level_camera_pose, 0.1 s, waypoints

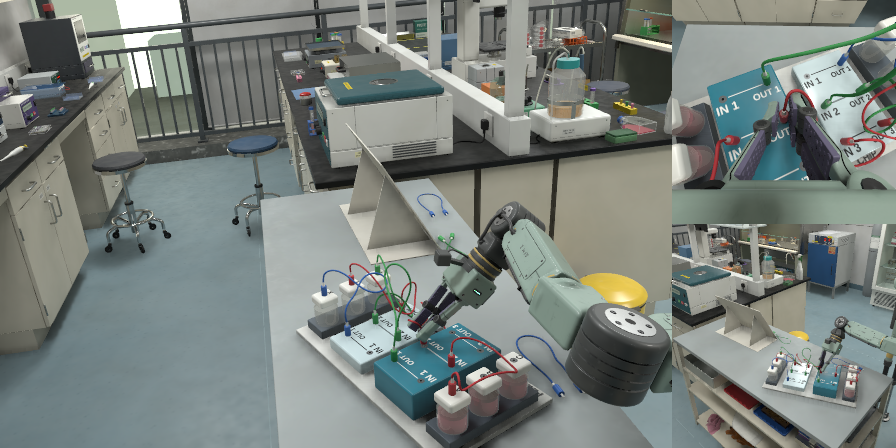R 107 643 945, -68 72 -10, -14 0 99, 12. Base. Camera 750, -3 41 91, 100 8 0
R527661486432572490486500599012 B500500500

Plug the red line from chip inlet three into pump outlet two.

R527661486439579492486499599009 B500501500
